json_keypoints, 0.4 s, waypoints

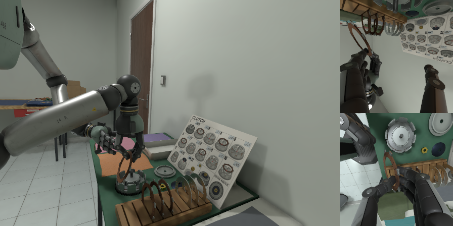R 446 -109 192, 4 2 -100, 100 -5 4, 0, tips 0 -8 144, 23 7 147, 0 7 146, -23 6 147. L 456 35 191, 71 -70 -11, 70 71 0, 126, tips 0 76 145, 23 -74 146, 0 -74 146, -23 -74 147. Base. Camera 296 -658 458, 46 86 -19, 89 -46 7
{"right": {"points": [440.7, -110.6, 312.3, 435.9, -108.2, 192.0, 455.9, -109.1, 192.9], "thumb": [0.0, -8.3, 144.4], "index": [23.0, 7.2, 146.7], "middle": [0.0, 7.2, 146.3], "ring": [-23.0, 6.0, 147.3]}, "left": {"points": [371.7, 119.2, 203.5, 507.9, 87.2, 190.5, 405.1, -16.7, 191.1], "thumb": [0.0, 75.6, 145.0], "index": [23.0, -73.8, 146.5], "middle": [0.0, -74.3, 146.2], "ring": [-23.0, -74.1, 146.7]}, "base": [0.0, 0.0, 0.000]}

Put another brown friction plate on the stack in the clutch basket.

{"right": {"points": [496.3, -101.0, 333.4, 494.6, -80.7, 214.7, 512.3, -90.0, 214.6], "thumb": [0.0, 1.5, 140.2], "index": [23.0, 1.5, 144.6], "middle": [0.0, 3.9, 145.0], "ring": [-23.0, -0.3, 144.6]}, "left": {"points": [371.9, 119.4, 203.5, 508.0, 87.3, 190.4, 405.3, -16.5, 191.0], "thumb": [0.0, 76.0, 145.1], "index": [23.0, -73.1, 146.6], "middle": [0.0, -74.4, 146.2], "ring": [-23.0, -74.0, 146.8]}}
